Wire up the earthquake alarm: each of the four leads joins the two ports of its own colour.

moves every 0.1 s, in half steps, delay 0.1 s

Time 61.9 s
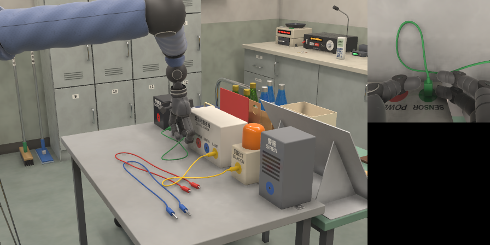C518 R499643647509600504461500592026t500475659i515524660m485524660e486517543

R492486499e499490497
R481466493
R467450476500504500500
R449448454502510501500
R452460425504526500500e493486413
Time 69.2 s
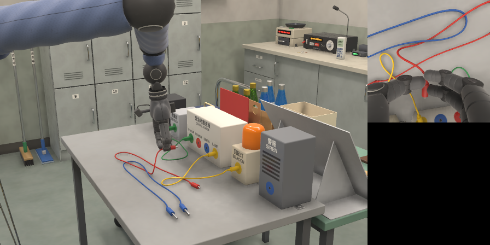C518 R484635608510600501478501598000t500482661i515501660m485508662e480509507

R547516588503468499500t500526480i500484487m500476484
R545526561501480498500e514540546
R539532537e510540528
R526526517
R511510504
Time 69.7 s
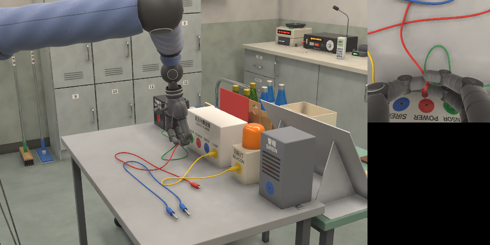C518 R496640629509600503455501589000t500483661i515500659m485508662e484514525

R500500500t500525482i500485489m500477485
Rt500522485i500488491m500479488
Rt500519488i500490493m500482490
Rt500516490i500493495m500485492
Rt500515491m500486492
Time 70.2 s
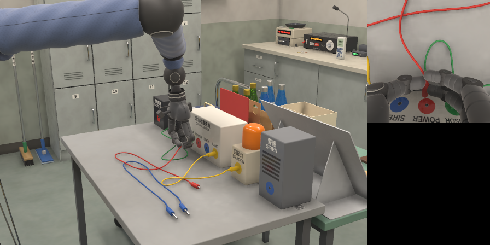C518 R498642629509599504455501589000t500482661i515500660m485508662e484515526

R498498499i500493495
hold
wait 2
R503496508501500498500
R509496514501500496500
R512498518501500496500
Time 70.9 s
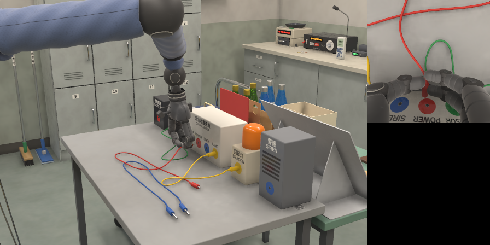C518 R499642630510599504455500589000t500482661i515501660m485508662e484515526

R513498516501500496500
R513500511
R508502507
R506502507
R508498507
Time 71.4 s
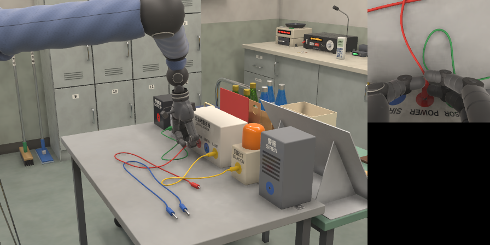C518 R502643633512599505455501589000t500482661i515501660m485508662e485516529

Rt500517489i500491493m500484491
Rt500519487i500489492m500482489
Rt500522485i500487490m500480488
Rt500524483i500486489m500479486
Rt500526481i500484488m500477485
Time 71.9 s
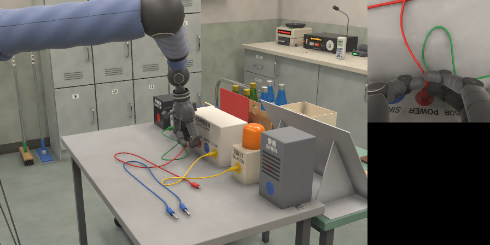C518 R503643634512599505455501589000t500482661i515501660m485507662e485517529

Rt500526480i500483487m500476484
R503496503
R509496506
R514496508
R518498509
R518498509
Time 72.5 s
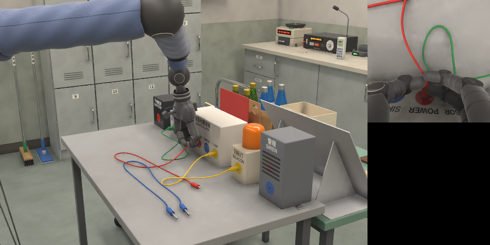C518 R504643634512599505455501589000t500483661i515500659m485508662e485517530

hold
R509498506
R503498503
R497498501
R496498499
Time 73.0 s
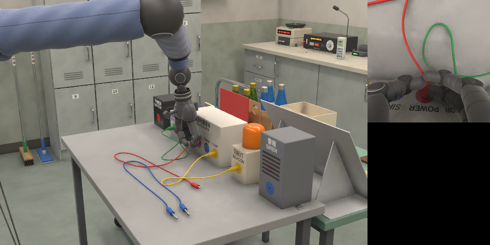C518 R504643634512599505455501589000t500483661i515500659m485508662e485517530

hold
R499498502
R501498503e500500504
Re500500504
hold
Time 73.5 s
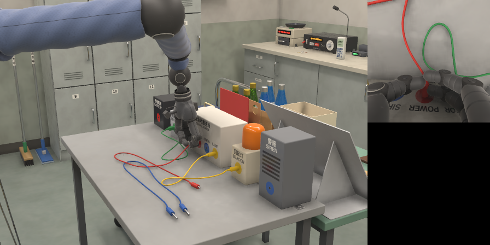C518 R504643634512599505455501589000t500483661i515500659m485508662e485517530

hold
Rt500523483i500489490m500480486
Rt500508491i500506497m500498494
R501498503t500490497i500526501m500519498
Rt500482500i500531501m500525499
Rt500479502i500528502m500526500
